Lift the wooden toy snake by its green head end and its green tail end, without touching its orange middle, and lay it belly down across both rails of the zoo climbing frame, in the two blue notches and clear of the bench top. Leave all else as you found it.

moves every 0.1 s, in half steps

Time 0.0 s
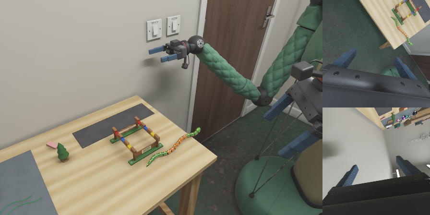C536 R491591473412507453547493412110e642660502 L562580337457590505514502599110e676583265

R503496503 L503496503
R507500496507500501500e498498484 L500500503
R517504485517498502500e505498466 L496508502
R526510472531496505500e509500478 L490518502
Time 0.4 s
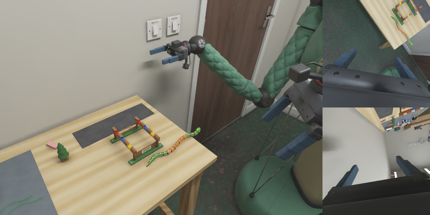C536 R493592470413510452548501412110e643660499 L561581337457590505514502599110e676583265

R534514461545494507500e508504515 L486526503
R540516458557492510500e499504548 L479534508
R543518458564488511500 L472542512
R540518458565484509500 L468544517500498500500
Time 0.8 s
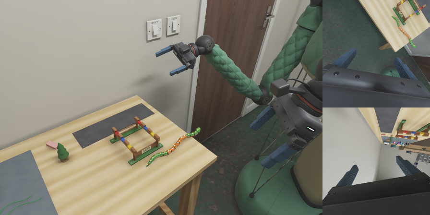C536 R502597461415525454552541425110e644661508 L556590339457590505514502599110e674581264

R538516456564480508492e466488577 L465544517500494500489
R537516458564478508500e456482582 L462544522501492499500
R537516461564476508485e450476579 L460540528501492499483
R533512468557476507500e448472567 L464532527501492499500
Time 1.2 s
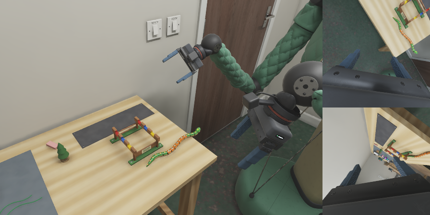C536 R509600452420541457558572462095e637658524 L547600344458591503508501600090e665572262

R526508475545478504500e452472554 L471524525501492499500e443434488
R523508478538480503500e455474542 L477518522501492499500e449450493
R523506478535480503494e456472538 L478514520501492499491e456520511
R525506474540476504500e446466540 L474518525501492499500e454596534
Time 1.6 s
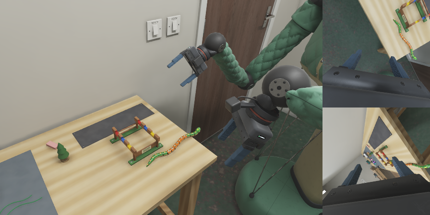C536 R514603446425552459559581494089e628653535 L541605348460592501502500600081e655564261

R527508471545472504493 L467520532501490499492e446620545
R530512468551466504500 L460520539501488499500
R532514467555462503494 L458520545500488497491
R533514465554458501500 L458518548500488497500
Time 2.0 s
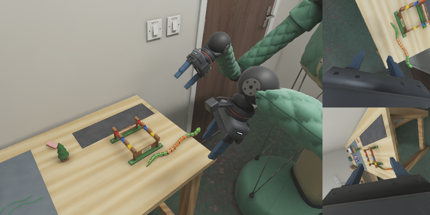C536 R519606439433565464552576540076e615644544 L532610356462593498494500600064e642587271

R534512464551456501493e424438522 L459516547500486497491
R536514462551454501500e424436516 L459516547500486497500
R534516461552450500493 L459516547500488500491
R533518459548448499500 L459518544500488500500
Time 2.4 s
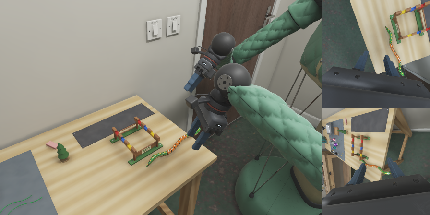C536 R526610430444577470529552580062e600631549 L522615366464593494484500599046e628600283

R533518459547448497494 L458518545501488499491
R531522461542448496500 L458518545500488497500e441526548
R531524458541444495493 L459522544499488499493e440506537
R530530457539444493500 L462524538500490500500e450510538
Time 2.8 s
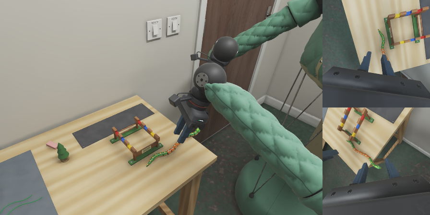C536 R532616421457587477494522597049e587619546 L512620375466594491475500597030e616606293

R530534454537444493497 L464524535500492500500e460524542
R527538454532444492500 L468524528500492500500
R520540458528448491500 L477524519
R515534467518464492500 L486520512500498500500
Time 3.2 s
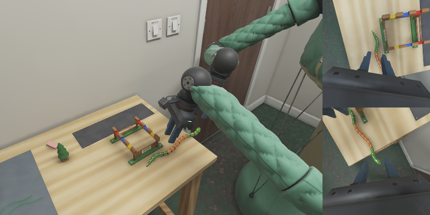C536 R537625412470594484457501590046e578611539 L506626380467594490471500596030e610610300

R511526477508482497500 L493512504
R507516487 L499506501
L501500501
R501498501 L501498501
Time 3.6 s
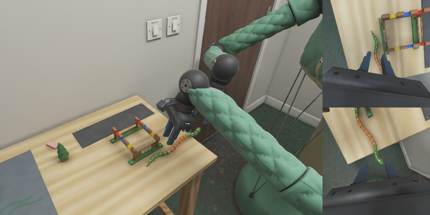C536 R538629409471594484453500588046e577610536 L505628380468594489470500595030e609611301

R501498501500500500500
hold
hold
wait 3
R504494504 L504494504
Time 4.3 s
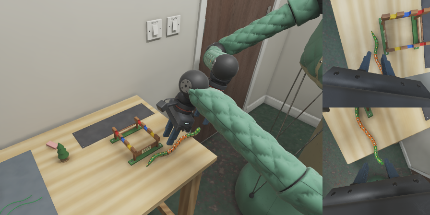C536 R538629409471595485452500588046e577610536 L505628380468594490470500595030e609611301

L504492504
hold
R501496501
hold
R501498501 L501498501500500500495
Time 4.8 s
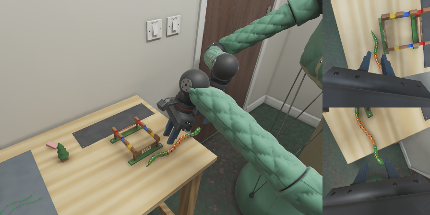C536 R538628409471595485452500588046e577610537 L505628380468594490470500596030e609611301

R499508499 L497508500
R493522496500500500492e501500496 L493522499
R486540495 L486542495501502501500
R480552492500498500486 L481556491
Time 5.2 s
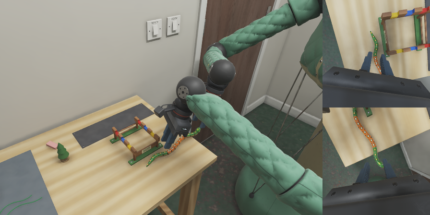C536 R535635408472595485452500588032e578611536 L503635379467594491471500596025e610611302

R484554491 L481556491500502500500
R487542493499500501496 L483544495
R491530497 L489530498
R496520499 L496520499
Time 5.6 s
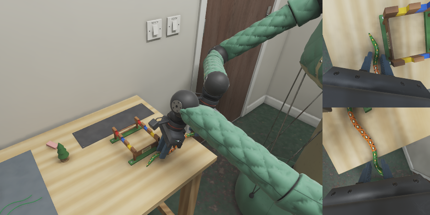C536 R532644406471595484452500588028e580614535 L499644378468594491472500596025e612614303

R499510499 L499508499
hold
R501496501 L501498501
R501496501500500500472 L503498503500500500475
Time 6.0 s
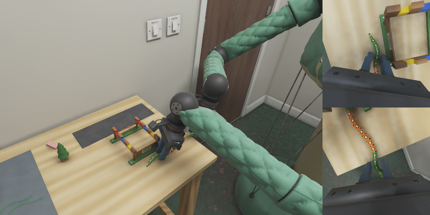C536 R532645406471594484452500588028e580615535 L499646378467594491472500596025e612614303

hold
hold
hold
hold
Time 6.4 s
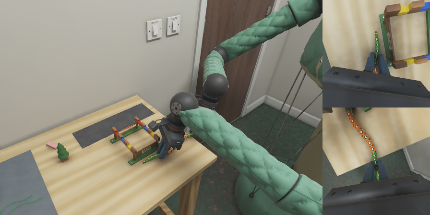C536 R532645406471595484452500588013e580615535 L499646378468594491472500596013e612614303

hold
R500482500 L499480499
R497464500500498500500 L496464499499496501500
R494446500500492500500 L491446497500486500500
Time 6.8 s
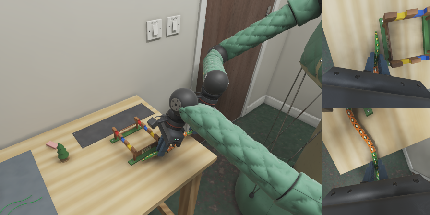C536 R531641406472595484451500587013e579613534 L498641378468594490469500595013e611613303

R493440499499488499500e474468495 L490438496500476500500
R490438496497486500500 L486438495499470501500e461486515
R486442495499484501500 L480442492501466501500e454468508
R476446491500482500500 L468446487500464500500e445450503
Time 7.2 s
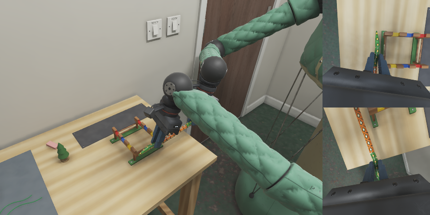C536 R528629405473594481441500581013e574606534 L494629376471594483448499586013e603609305

R461454486500482500500 L456454483500466500500e438438502
R440468479500488500500 L431468477499476501500e437442509
R420482477 L412480474499486501500e440464526
R412492491 L402490487
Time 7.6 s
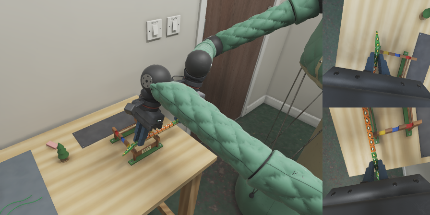C536 R513623400475594479436500577013e568599529 L478624371474594479436500577013e591598306

R410496511 L403494507
R422504534 L415500527
R438508543 L432504537
R460514539 L456510532500502503500
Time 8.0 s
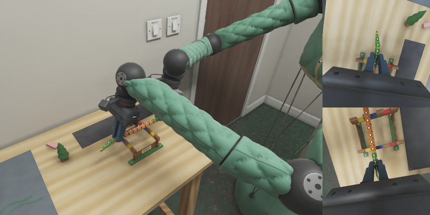C536 R496625406475594478436500577013e566596528 L462625377474594478436500576013e579596318

R478516526 L474514519
R493512513 L489510506
L496504499
R504502504 L499500499
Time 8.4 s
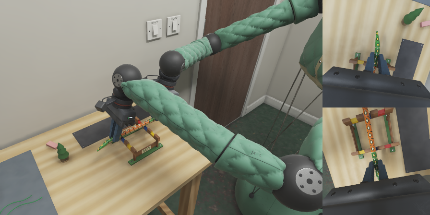C536 R494627407474594479436500577013e567596529 L459627379474594479436499577013e578597321

hold
hold
hold
R503506506 L500504500499500501500
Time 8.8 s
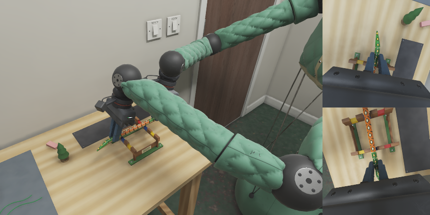C536 R494627408474594479436500577013e567596530 L459627379474594479436499577013e577597322

R503512506 L501512499
R503516506 L501516499
R503516506 L500516500499500501500
R504516504 L501516501
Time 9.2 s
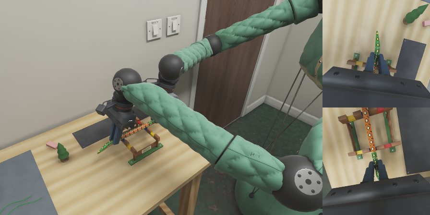C536 R493631408475594479436500577013e568597530 L459631379474594479436500577013e578598322

R504514504 L503516503
R503508503
L503502500
hold
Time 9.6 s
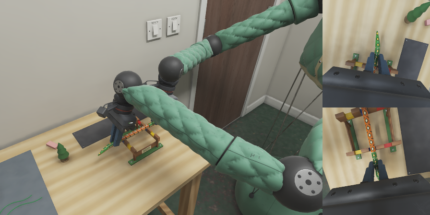C536 R494632408475594479436500577013e568598529 L459633379474594479436500577013e578599322

hold
hold
R503500503500500500521 L501498501500500500521
hold
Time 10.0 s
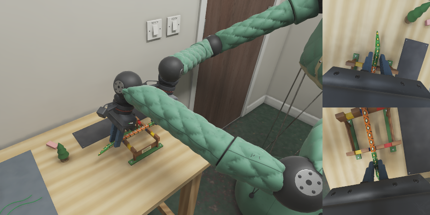C536 R494633408475594479436500577015e568598529 L459633379474594479436500577031e578599322

hold
L503496503
R504492501500500500515e496492493 L503492503499500501515
R504482501 L503482503
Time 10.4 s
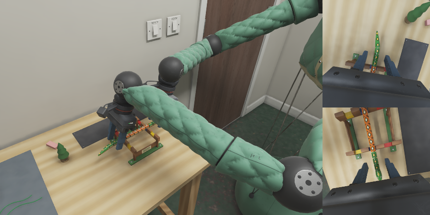C536 R494632408475595479436500577049e568598530 L459632379473594478436500577049e579599322

R501468501500500500510 L503468503500500500510
R504450501 L504450501
R508434500500500500510 L507434498500500500510e480456489
R522424488 L518424484e488448472
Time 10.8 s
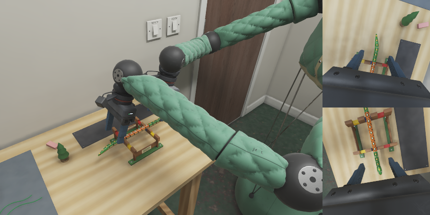C536 R495621408475595479436500577069e566594530 L460621379473594478436499577069e577594320

R537426475500500500511 L529424467500500500511
R544434468 L533436459
R540448472500500500510 L529448461500500500510
R530466479 L522464471
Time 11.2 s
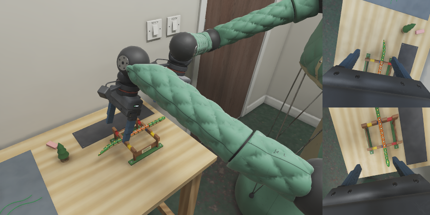C536 R503609401475595479436500577090e563590526 L466609370473594478436499577090e580587311

R521476487 L515476484
R511486494 L510488493
hold
hold
hold
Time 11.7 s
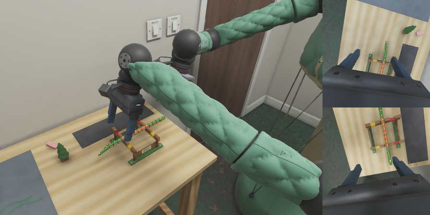C536 R505607400475595479436500577090e563589525 L467607368473594478436500577090e581586308

hold
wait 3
L501494501
hold
L503496503
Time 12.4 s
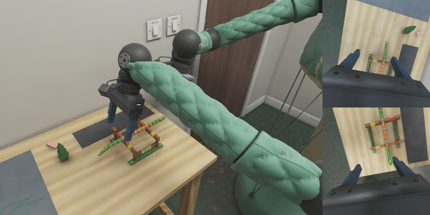C536 R505607400475595479436500577090e563589525 L467607368473594478436500577090e581586308

hold
hold
hold
hold
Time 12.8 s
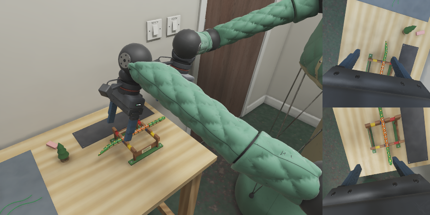C536 R505607400475595479436500577090e563589525 L467607368473594478436500577090e581586308

done
